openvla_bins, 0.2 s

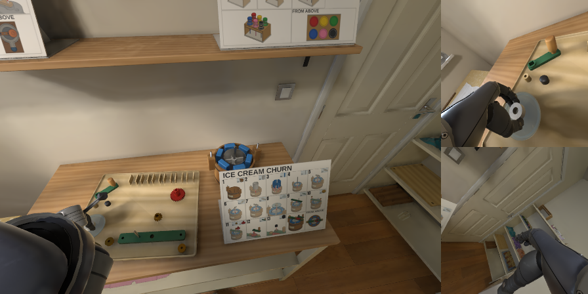R 475 147 308, 39 54 74, 53 -79 31, 96, tips 15 -12 123, 21 106 124, 4 106 125, -13 107 122, -28 104 102. L -529 314 706, 0 72 69, 86 35 -36, 29, tips 15 -25 124, 24 -68 125, 6 -69 125, -10 -40 63, -21 -39 57. Base. Camera 1599, 0 -72 -69

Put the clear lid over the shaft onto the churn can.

128 128 128 128 128 128 255 128 128 128 128 128 128 128 128 128 128 128 128 128 128 128 128 126 125 128 128 128 37 128 128 128 128 128 128 128 128 128 128 128 126 128 128 127 128 128 128
